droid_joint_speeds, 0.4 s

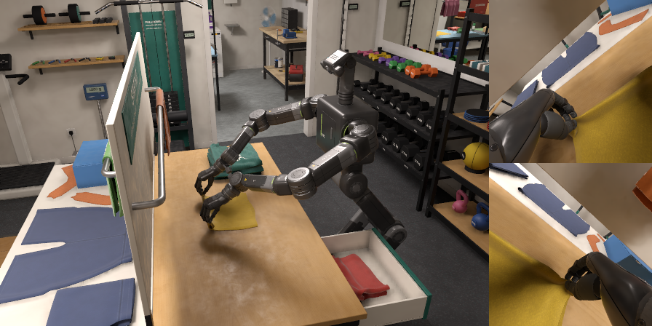R joints 73 29 -94 76 29 -50 74, 642 -147 852, 19 0 -98, 98 -1 19, 0, tips 15 48 123, 21 62 125, 4 60 125, -12 55 120, -27 59 109. L joints 73 21 -93 72 28 -52 74, 646 88 854, 19 0 -98, -98 1 -19, 1, tips 15 -43 124, 22 -59 126, 4 -59 125, -12 -50 119, -28 -56 109. Torso joints 327. Base. Camera 780 1541 1837, -18 -88 -44, -98 22 -3

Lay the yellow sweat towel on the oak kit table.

[-0.03, -0.11, -0.06, -0.25, -0.01, 0.17, 0.00, 1.00, 0.000, 0.000, 0.000, 0.000, 0.000, 0.000, 0.000, 0.000, 0.000, 0.000, 0.000, 0.000, 0.000, 0.000, 0.000, -0.06, -0.11, 0.00, -0.28, -0.02, 0.17, -0.05, 1.00, 0.000, 0.000, 0.000, 0.000, 0.000, 0.000, 0.000, 0.000, 0.000, 0.000, 0.000, 0.000, 0.000, 0.000, 0.000, -0.002, 0.000, 0.000, 0.000]
